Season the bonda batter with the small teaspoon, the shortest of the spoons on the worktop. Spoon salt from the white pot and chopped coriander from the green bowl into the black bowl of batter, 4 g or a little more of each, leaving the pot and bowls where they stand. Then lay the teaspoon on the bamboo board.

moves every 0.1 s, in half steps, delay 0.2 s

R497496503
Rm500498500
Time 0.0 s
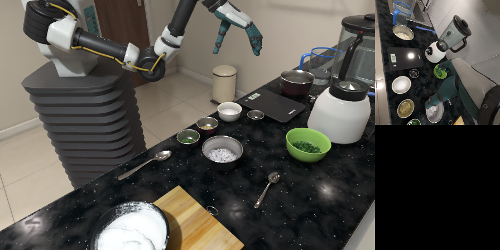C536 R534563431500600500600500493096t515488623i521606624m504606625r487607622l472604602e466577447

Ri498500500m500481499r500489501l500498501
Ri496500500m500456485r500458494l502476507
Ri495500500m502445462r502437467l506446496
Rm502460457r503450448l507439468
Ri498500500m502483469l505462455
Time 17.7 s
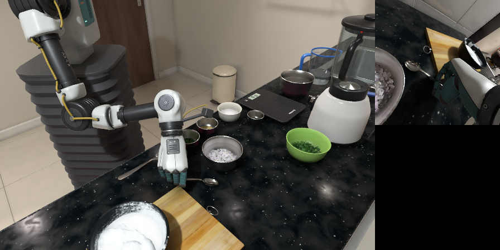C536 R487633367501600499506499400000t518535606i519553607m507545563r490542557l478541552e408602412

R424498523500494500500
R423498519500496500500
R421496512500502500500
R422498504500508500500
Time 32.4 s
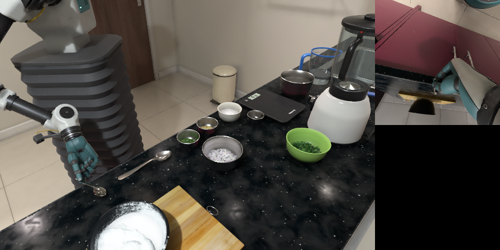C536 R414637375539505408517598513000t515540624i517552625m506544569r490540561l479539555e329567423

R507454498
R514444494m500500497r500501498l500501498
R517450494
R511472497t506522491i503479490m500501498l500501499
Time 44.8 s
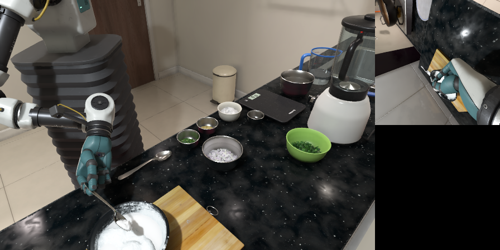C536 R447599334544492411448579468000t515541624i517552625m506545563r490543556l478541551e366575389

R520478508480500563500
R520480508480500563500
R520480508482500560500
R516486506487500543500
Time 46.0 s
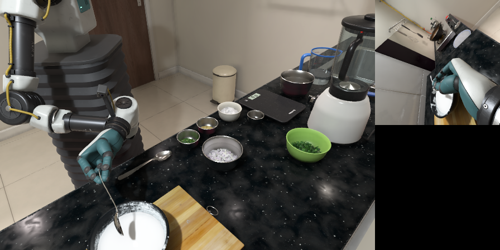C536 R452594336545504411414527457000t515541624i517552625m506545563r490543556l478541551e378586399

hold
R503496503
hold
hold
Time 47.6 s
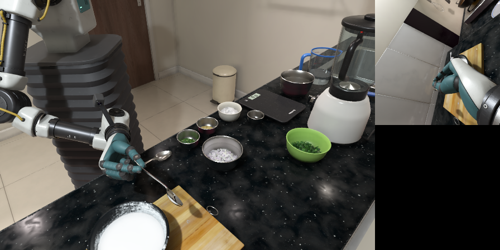C536 R475592343587485453456520412000t515541624i517552625m506545563r490543556l478541551e371581395

R581506556512444492500
R579508559517444497500
R577508564521444498500
R573510568523446502500
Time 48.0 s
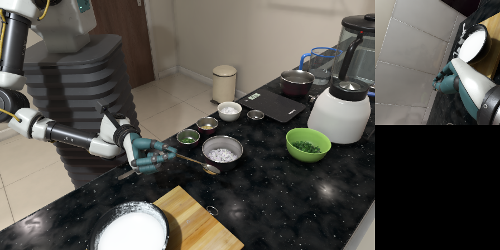C536 R492594355598482488493528404000t515541624i517552625m506545563r490543556l478541551e373580392

R572508572526448505500
R568508574529450507500
R564508573530454512500
R545504555523468513500e526512508
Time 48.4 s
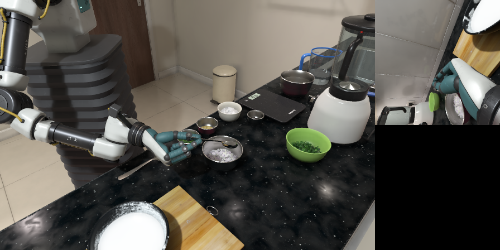C536 R506596370597483520526544414000t515541624i517552625m506545563r490543556l478541551e378579389

R527500536513480509500e516520523
R512496522506488505500e509514517
Re504504504
R503494506
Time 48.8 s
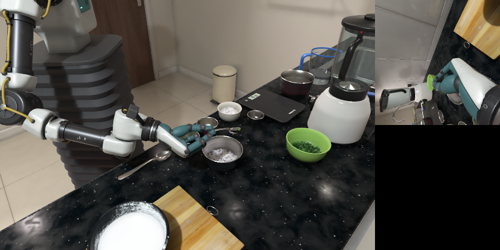C536 R512598378593487535536556425000t515541624i517552625m506545563r490543556l478541551e382582392

hold
hold
hold
hold
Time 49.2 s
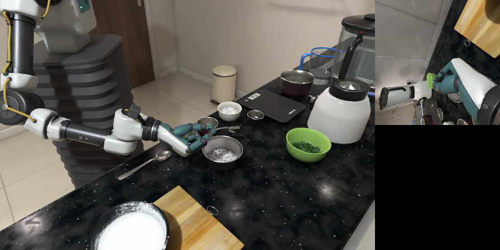C536 R512598378593487535536556425000t515541624i517552625m506545563r490543556l478541551e382582393

hold
hold
hold
hold
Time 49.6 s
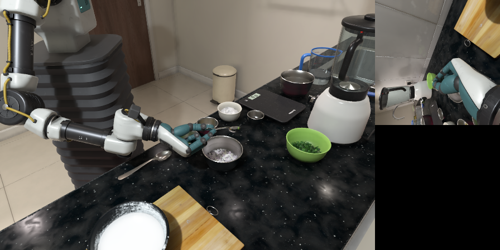C536 R512598378593487535536556425000t515541624i517552625m506545563r490543556l478541551e382582393

hold
hold
R503492506
hold
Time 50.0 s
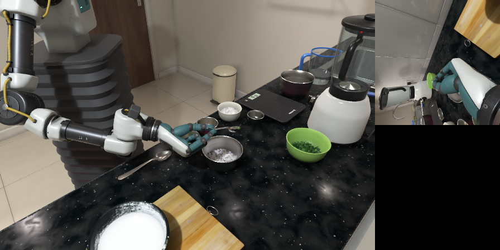C536 R512598378593487535536556425000t515541624i517552625m506545563r490543556l478541551e382582393

R502492504500500500500
R502494504
hold
hold
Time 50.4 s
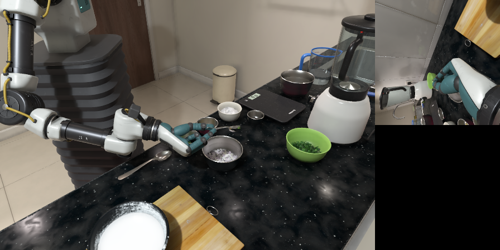C536 R512598378593487535536556425000t515541624i517552625m506545563r490543556l478541551e382582393

R508490512503496500500e506486479
R512492517506492503500e508474459
R513498512506490505500e513474463
R512502511506490508500e511488483
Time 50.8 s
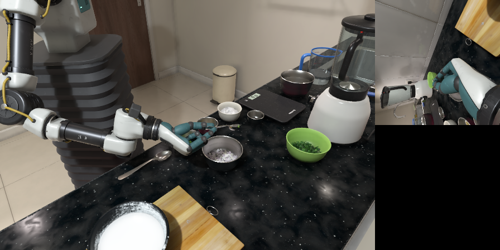C536 R513597380592486537538557427000t515541624i517552625m506545563r490543556l478541551e383580389

R510498515507490507500e510500498
R512494517506490505500
R512494519506490505500
R513496518504490504500
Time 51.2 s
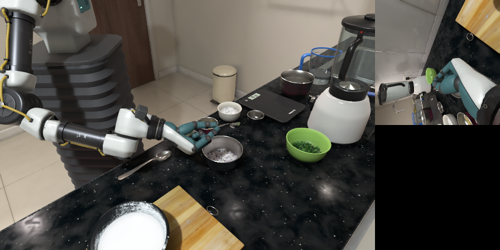C536 R515598382590488543540562433000t515541624i517552625m506545563r490543556l478541551e385579388

R513496515507490504500
R518496522510486510500
R530500541518478519500
R543504559524472533500
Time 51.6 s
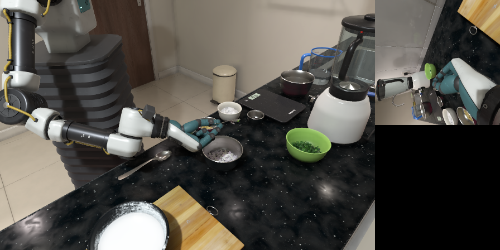C536 R518598386586490551543569441000t515541624i517552625m506545563r490543556l478541551e388579388

R550510573524472544500
R545508578518476552500
R540508581511480556500
R533504579502484559500
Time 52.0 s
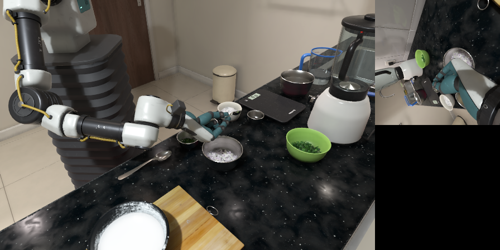C536 R526601399577503563531585458000t515541624i517552625m506545563r490543556l478541551e402579389

R527498577492490558500
R521492574484494559500
R514488573478498556500
R510488563476502549500t505522490
